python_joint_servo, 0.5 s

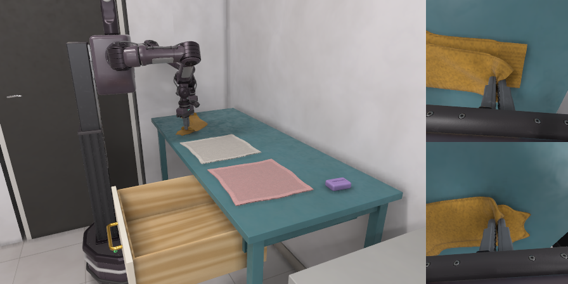R joints 93 11 -120 100 -59 -5 47, 400 -4 855, 4 3 -100, -75 -66 -5, 3. L joints 92 48 -119 87 -60 4 138, 505 286 856, 1 -5 -100, -14 99 -5, 3. Torso joints 775. Base. Camera 16 -1658 1383, 29 89 -35, 95 -32 -3
right.servo_j([1.619, 0.188, -2.089, 1.752, -1.025, -0.086, 0.814])
right.gripper.move(0.003)
left.servo_j([1.599, 0.836, -2.071, 1.522, -1.054, 0.071, 2.402])
left.gripper.move(0.003)
torso.move(0.775)
base.move(0.000, 0.000, 0.000)

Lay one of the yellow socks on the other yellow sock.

right.servo_j([1.596, 0.164, -2.116, 1.796, -1.004, -0.136, 0.874])
right.gripper.move(0.043)
left.servo_j([1.578, 0.906, -2.085, 1.579, -1.025, 0.033, 2.374])
left.gripper.move(0.043)
torso.move(0.773)
